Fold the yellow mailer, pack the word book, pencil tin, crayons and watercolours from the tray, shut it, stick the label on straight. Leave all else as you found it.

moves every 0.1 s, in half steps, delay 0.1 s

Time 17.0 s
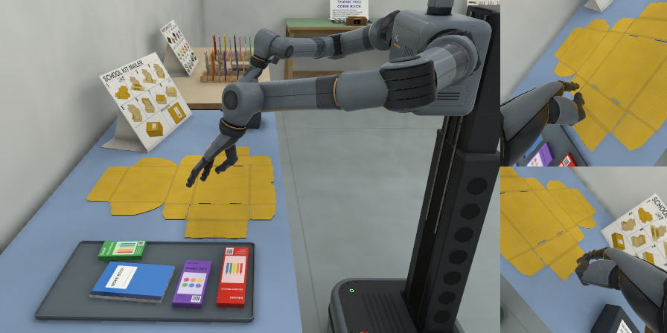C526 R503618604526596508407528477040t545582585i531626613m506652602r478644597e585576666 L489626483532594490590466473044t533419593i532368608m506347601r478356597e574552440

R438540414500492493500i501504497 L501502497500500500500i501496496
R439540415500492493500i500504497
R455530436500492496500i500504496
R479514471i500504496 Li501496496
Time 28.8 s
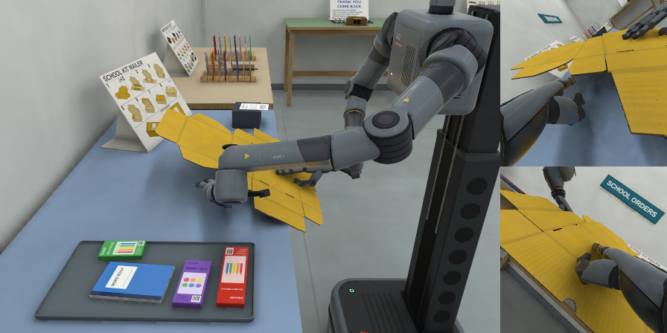C526 R539668549444582487420443482055t545582584i534647592m506660593r477650588e604613643 L481654496490596525534527410050t533419594i533356596m506347601r478356597e571583452

R499512510510502460500t498499503i500498502m500497505r501492511 L492504524
R502496511514502448500t499498505i499494507m500495507r501492511 Li500497496
R502490511514500444500t499499504i499493509m500494509
R500484507513500442500t501500502m500492511r501492510e466488503 Lm500501502
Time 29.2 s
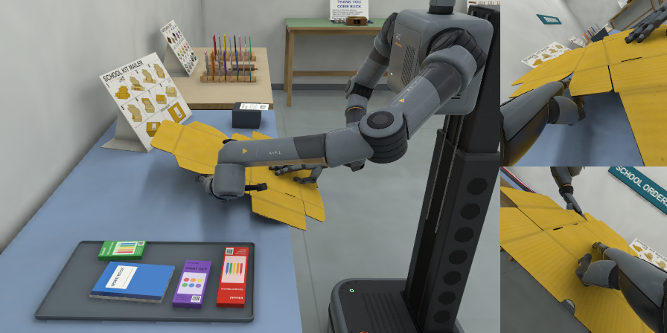C526 R541665550459591491411458481054t543583584i534645593m506660592r477650590e605613644 L480654502490596526534527410050t533418593i533357596m506347601r478356597e570583454

R499482506513500442500e454486494 L494502502i500497496m500500501
R498480504515500441500t502500498i500497503m500496505r501496505 Li500497495
R498480504515500441500m500496505r501494506 Lt500500501
R497486502512498448500i500499501m500495507r501493507
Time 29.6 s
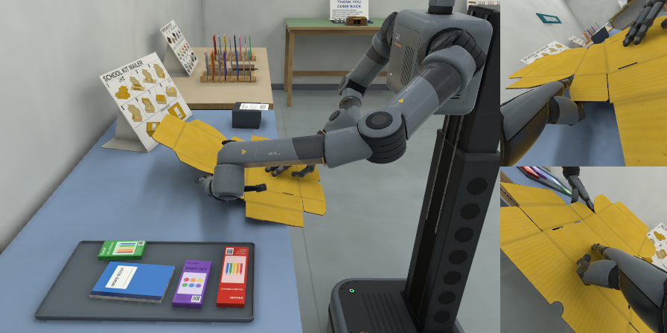C526 R542658551490599498403490479052t544582586i533643596m506658595r478646594e598611644 L479655502491596525534527410051t533418593i534356595m506347602r478356597e570583454

R497500502506498465500i500498502m500491511r501492509
Rr501494507 Li500497495
Rm500491511r501496505
Ri500501500m500491511r500496505 Li500496496
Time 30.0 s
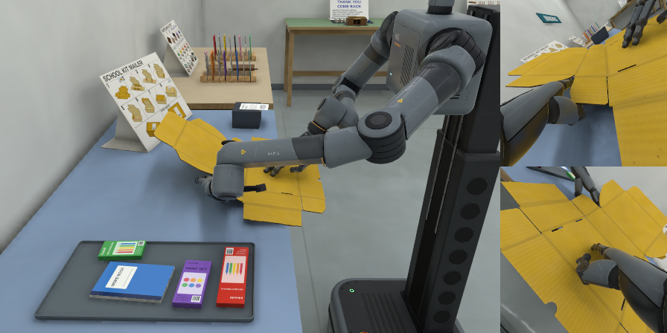C526 R542654551506600501402507479051t544582585i533642597m506657596r478644598e593610642 L479655502491596525534527410050t533419594i533357597m506347602r478356597e570583454

R504522502i500501499r500497504
R502528503i500501499m500491511
R502534503i500502497m500491511r500498502 Li500497495
R502538503r500502497
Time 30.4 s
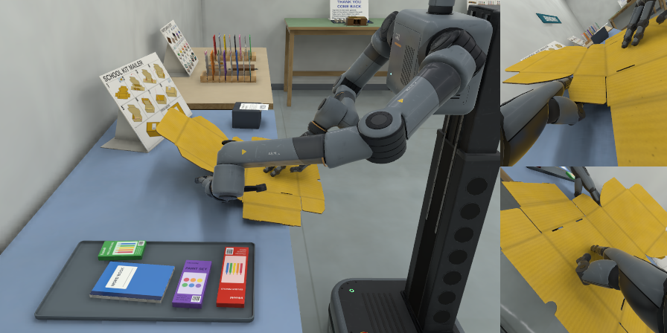C526 R542654551506600501402506479051t544582585i533642598m506658596r478644597e593610642 L480655502491596525534527410050t533419594i533357596m506347602r478356597e570583454

R504538502i500504496m500491511r500503495 Li500498497
Ri500503495m500491511r500503495 Lt500500499i500499498
Ri500503495m500491511r500500499 Li500500501
Ri500500499m500492511r501496505 Li500502504
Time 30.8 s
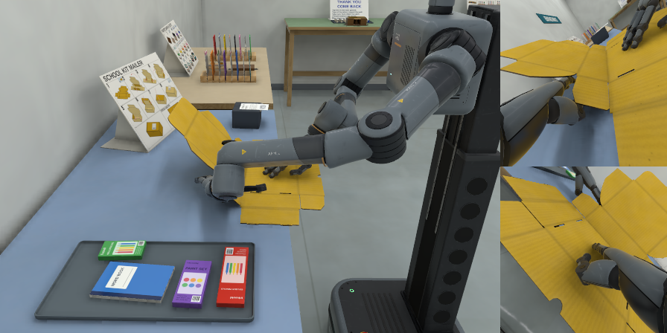C526 R542657551505600501402505480054t544582585i534646592m506659593r478648592e594610642 L479655502490596525534527410050t533419594i533356595m506347602r478356597e570583454

Ri499495506m500492511r501495506 Li500503505
Ri499494508r500497505 Li500504504
Ri499496506m500492511 Li500497496
Rr500497505 Lt500501503i500496496
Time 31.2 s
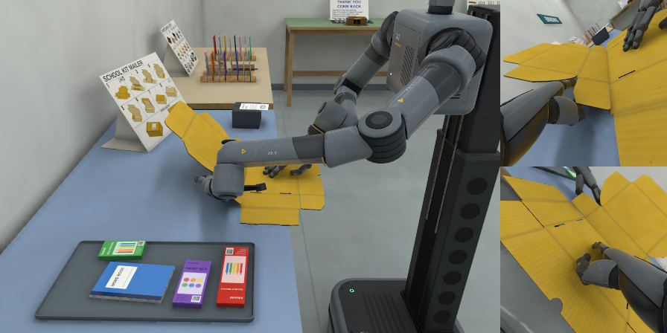C526 R542657551505600501402505480054t545582585i534645593m506659593r478647593e594610642 L479655502491596526534528410048t533419593i533361601m506347602r478356597e570583454

Ri499496505r501494507 Lt500501504i500496496
Ri499495507r501492509 L491496508507504503500t500501502i500496496
Ri499493508m500493510r501494507 L483490518516506506500t500500499i500497496
Ri499492509r501493507 L483488518513504506500t500499498
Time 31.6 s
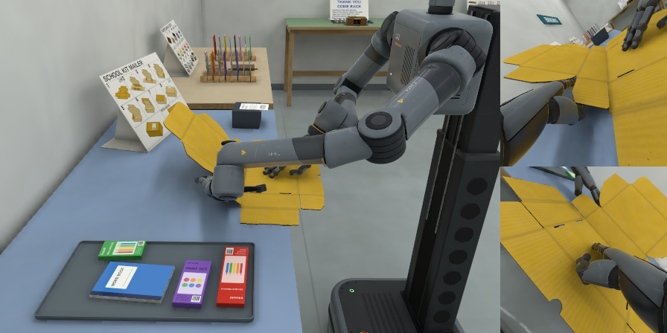C526 R542656551505600501402505480053t545582585i534645594m506658595r478646595e594610642 L479655502490596527533529410050t533420596i533360600m506347602r478356597e569584455

Ri499495505 L492494510506502501500t500499497
R509526504 Lt500499497i500497495
Ri500496504r501492508 Li500497495
R499500498500500500500i499494506r501494507 L497502499i500497495
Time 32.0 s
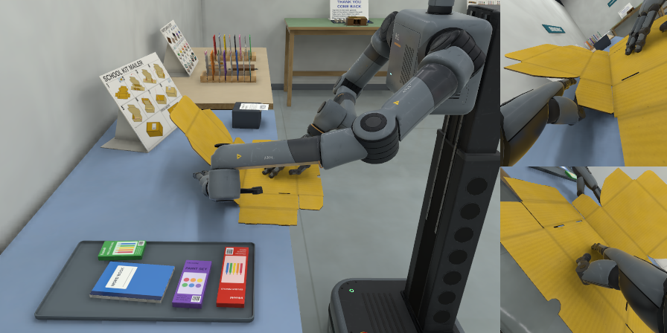C526 R542656551505600501402505480052t544582585i533644595m506658595r478645595e594610642 L477654505489594533530535411049t533418593i533358597m506347602r478356597e568585458

Ri499493507r501495506 Li500497497
Ri499496505m500495506r500497504 Lt500500501i500501502
Ri500501500m500498502r500500501 Lt500501502i500503505
Ri500503497m500501499r500502498
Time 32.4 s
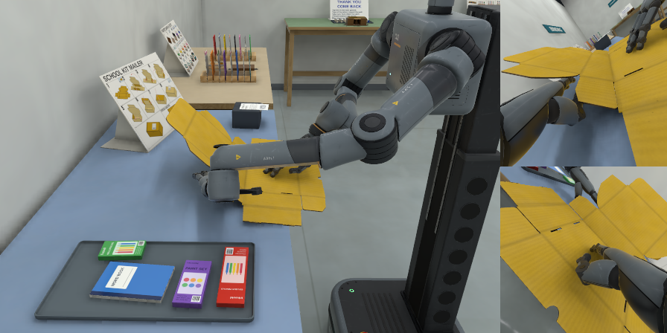C526 R541655550501600500402501480048t544582585i533639601m506654600r478641600e594611642 L477654504489594533530535411050t533418592i534355594m506347602r478356597e568585458

Ri501507492m500501499r499504494 Li500504505
R499510503501500490500i501507491m500500499 L501498502t500500501i500503503
R503516505503498479500m500502496 L500488507504506502500i500498497
R509524506507496470500i500501499m500503495r500504495 L500476514505512504500
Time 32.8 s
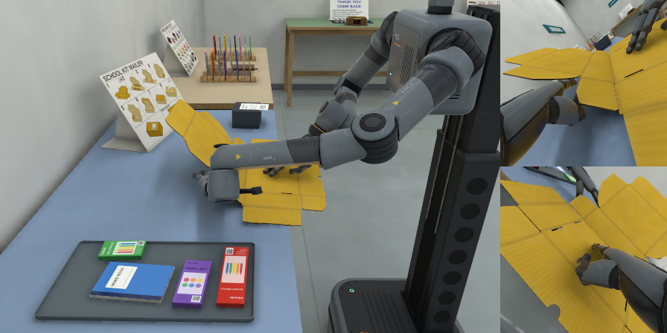C526 R542656550502600500402502480052t544582585i534646593m506657597r478644598e594611642 L477654505489594534530535412049t533419594i533361601m506347602r478356597e568585458

R509524506506496472500m500504494r500504495 L502460515498518501500
Ri500502498m500502496r500503495 L514454510489524498500t500500499i500497495
Rm500499503r500503496 L525452506483526496500i500497495
R499520503i500498503m500494510r500502497 L535454506479528497500t500500499i500497496
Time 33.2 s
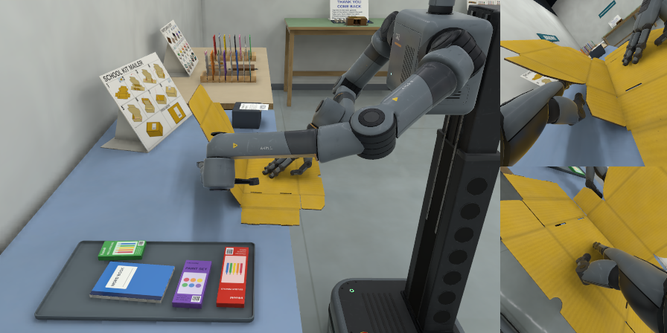C526 R543656551511599503403511479057t545582585i534649589m506663588r477650590e593610641 L479646507493594533519534408050t533419594i533357596m506347602r478356597e566582458

Ri500497504m500493512r500502497 L540460508477530498500t500500499i500499500
Ri499496506r500499501 L540468510476528499500i500503505e499462479
Rr500497505 L540480515474524500500
Rm500492512r501495508 L542492521471520499500i499505506
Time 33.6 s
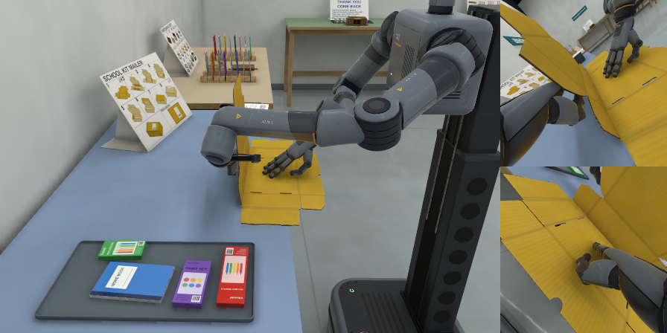C526 R543656551510599502403510479056t544582585i534648590m506662588r477651587e593610641 L488637509500598518499518402051t533419592i533356595m506347602r478356597e566575453

Rr501492510 L542504528468514502500t500501504
Rr501492510 L536510531467510504500t500500503i500502502
Rm500492512r501492510 L530514528472508504500t500500501i500498497
Rr501492510 L522514524478506502500i500497496
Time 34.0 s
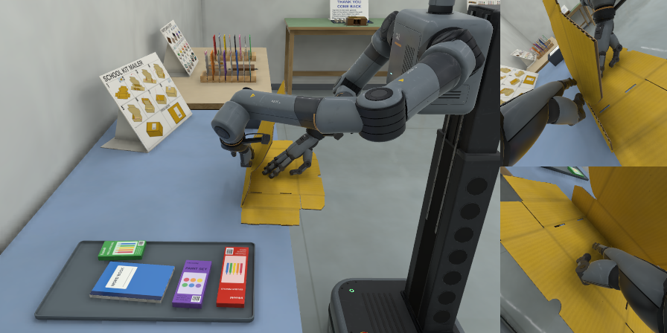C526 R543656551510600502403510479055t544582585i534647591m506661590r478648592e593610641 L497637513499600495488495401049t533419595i533360600m506347602r478356597e566570451

Ri500499501m500492511r501491510 L510510512487504501500t500500499i500496495
Ri500500499m500492511r501491510 L497504499500502500500t500500498i501495494
Ri500502497m500492511r501491510 L483498485515500498500t500500498i501496495
Ri500503495r501491510 L475496471524496497500
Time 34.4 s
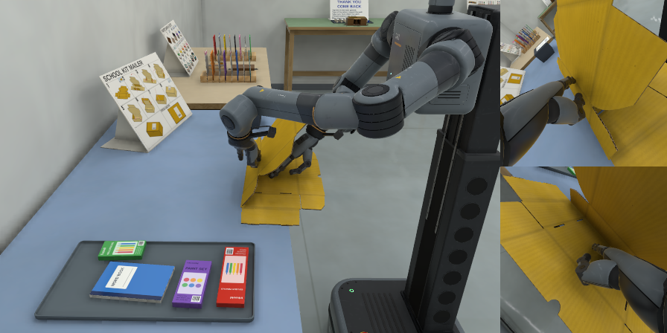C526 R542656551509600502403509479054t544582585i534646593m506659593r478647594e593610641 L500638516498599485486485402051t533419594i533356595m506347602r478356597e565569451

L470500464531494497500i500502502
Ri500503495 L467506459537494495500i499506508
R508526505503498479500i500501499 L467510459539496494500i499507508
Ri500501500 L470510464536496496500t500500501i499507508
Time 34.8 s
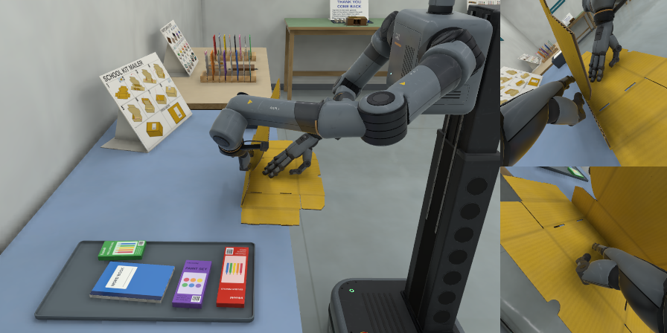C526 R542656551509600502403509479054t545582585i534647592m506659593r478646594e593610641 L494637510501600508490508401051t533419592i534356594m506347602r478356597e567573451

Ri500499501 L482508479522496498500i499506506e495510510
Ri500498502 Lt500500501i500501501
Ri500500499 Li500496497
Ri500503495 L497502499i501493492
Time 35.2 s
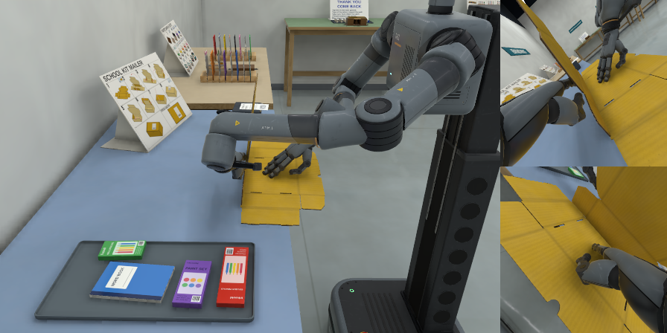C526 R542656551509600502403509479054t544582585i534646593m506659593r478646595e593610641 L491638506502597526493526404047t533419593i533363602m506347602r478356597e567576453

Li501492490
Lt502508509i501493491
Ri500503495 Lt506519516
Lt507520516i500501501
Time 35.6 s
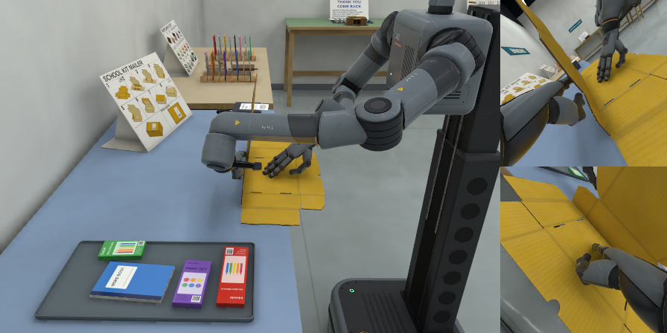C526 R542656551509600502403509479054t544582585i534646592m506659593r478646595e593610641 L491638506502597525493525404053t533420595i534354592m506347602r478356597e567576453

Lt508520512i499506508
Ri500501499 L499504498t509520509i499508510
R507526503i500501500 Lt510520508i499508510
Ri500499501 Lt510521507i500502502
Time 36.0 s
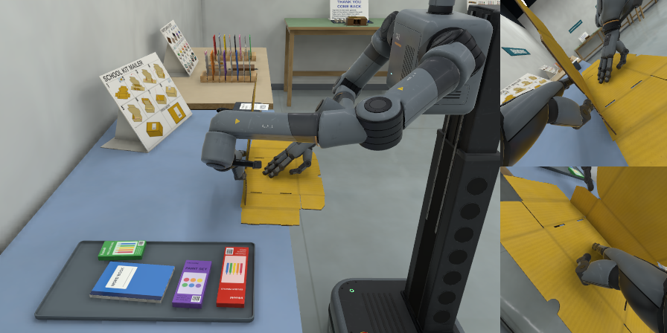C526 R542656551509600503403509478054t544582585i534647591m506659593r478646594e593610641 L491637506502597526492526404068t542437608i533358597m506347602r478356597e567576453

Ri500497504 Lt505522508i500498498
Ri499496505 Lt499523510i500497496
Ri499495506 Lt496525510i500498497
Ri499494507 Lt497526510i500497496
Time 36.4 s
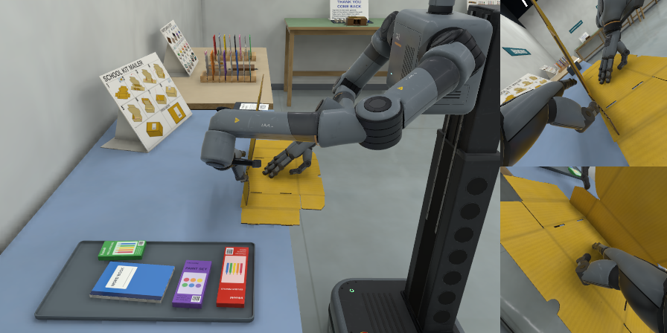C526 R542656551509600502403509478054t545582585i534646593m506659593r478646595e593610641 L491637506503597526493526404078t547448610i533359598m506347602r478356597e566575453

Ri499492509 Lt498527510i500496496
Ri499492509 Lt499529508
Ri499491509m500493510r501491510 Lt499529502i500497495
Ri499491509 Lt499527500i500497495
